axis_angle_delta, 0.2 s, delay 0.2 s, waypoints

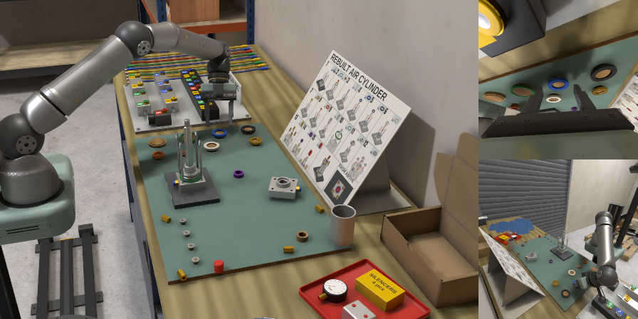R 597 198 912, -14 -55 -82, 97 -26 0, 61. Base. Camera 242 -1351 1667, 23 84 -49, 96 -27 -1

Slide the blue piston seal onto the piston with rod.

position: 0.2 -0.1 -2.4; rotation: 0.94 0.33 0.04 0.5
